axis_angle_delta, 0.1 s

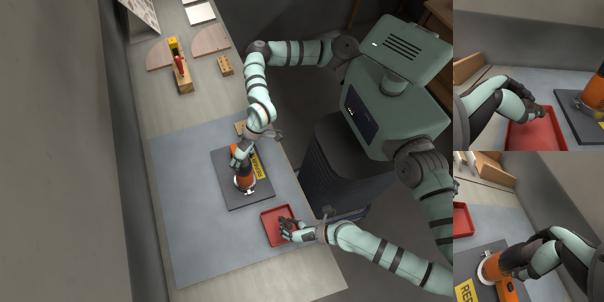R 528 27 1047, -1 0 -100, 88 47 -1, 52, tips 13 7 105, 17 72 105, 3 71 105. L 446 247 950, 26 -72 -64, -94 -34 0, 15, tips 13 -24 104, 17 -51 105, 3 -54 106. Base. Camera 617 421 1894, -4 -47 -88, -96 26 -9

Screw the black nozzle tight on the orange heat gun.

right position: 0.0 -0.1 -0.1; rotation: 0.00 0.00 1.00 26.0; gripper: 5.2; thumb: 0.1 0.1 0.0; index: 0.0 -0.1 0.0; middle: 0.0 0.1 0.0
left position: 0.0 0.0 0.0; gripper: 0.1; thumb: -0.1 -0.9 -0.3; index: 0.0 0.0 0.0; middle: 0.1 0.9 -0.3
base: 0.0 0.0 0.0
